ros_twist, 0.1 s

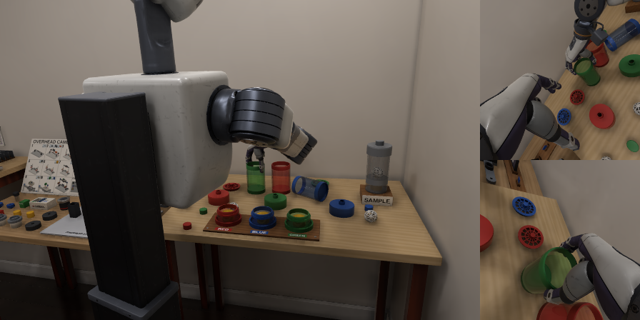R 680 93 931, 1 0 -100, 50 87 0, 73, tips 15 4 124, 24 93 126, 7 93 125, -10 40 65, -21 39 58. L 507 222 1093, 3 -1 -100, -97 26 -3, 96, tips 15 10 124, 24 -103 125, 6 -104 125, -10 -40 66, -21 -39 59. Base. Camera -520 -517 1391, 83 47 -30, 48 -87 -5

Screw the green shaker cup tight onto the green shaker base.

right_twist: {linear: {x: 0.000, y: -0.001, z: 0.043}, angular: {x: 0.00, y: 0.00, z: 0.00}}
right_gripper: {position: 0.058}
right_thumb: {thumb_x: 0.001, thumb_y: 0.019, thumb_z: -0.004}
right_index: {index_x: -0.001, index_y: -0.016, index_z: -0.004}
right_middle: {middle_x: 0.004, middle_y: -0.016, middle_z: -0.005}
right_ring: {ring_x: 0.000, ring_y: 0.000, ring_z: -0.013}
right_little: {little_x: 0.000, little_y: 0.000, little_z: -0.014}
left_twist: {linear: {x: 0.000, y: 0.000, z: 0.000}, angular: {x: 0.00, y: 0.00, z: 0.00}}
left_gripper: {position: 0.096}
left_thumb: {thumb_x: 0.000, thumb_y: 0.000, thumb_z: 0.000}
left_index: {index_x: 0.000, index_y: 0.000, index_z: 0.000}
left_middle: {middle_x: 0.000, middle_y: 0.000, middle_z: 0.000}
left_ring: {ring_x: 0.000, ring_y: 0.000, ring_z: 0.000}
left_little: {little_x: 0.000, little_y: 0.000, little_z: 0.000}
cmd_vel: {linear: {x: 0.000, y: 0.000}, angular: {z: 0.00}}
